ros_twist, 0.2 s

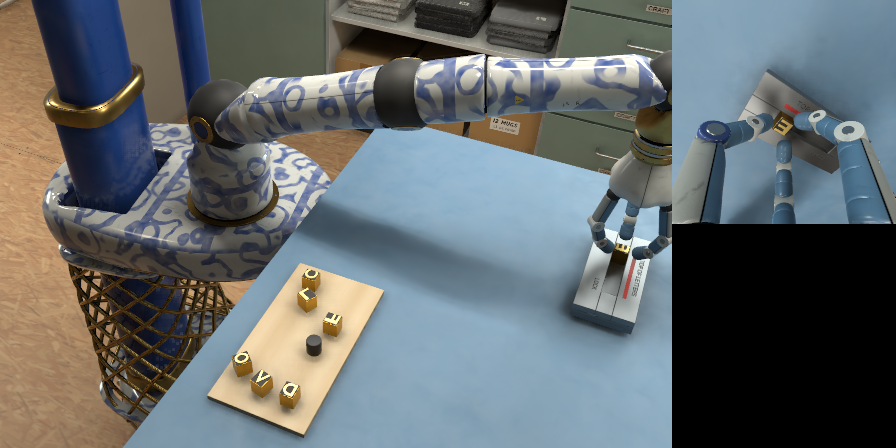R 687 -73 911, 2 -2 -100, -10 -99 2, 28, tips 0 -21 145, 19 10 146, -20 12 146. Base. Camera 504 -903 1604, -21 72 -66, 96 27 0

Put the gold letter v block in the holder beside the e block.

twist: {linear: {x: -0.056, y: -0.048, z: 0.056}, angular: {x: -0.05, y: -0.14, z: 0.26}}
gripper: {position: 0.029}
thumb: {thumb_x: 0.000, thumb_y: 0.000, thumb_z: 0.000}
index: {index_x: 0.000, index_y: 0.000, index_z: 0.000}
middle: {middle_x: 0.000, middle_y: 0.000, middle_z: 0.000}
cmd_vel: {linear: {x: 0.000, y: 0.000}, angular: {z: 0.00}}
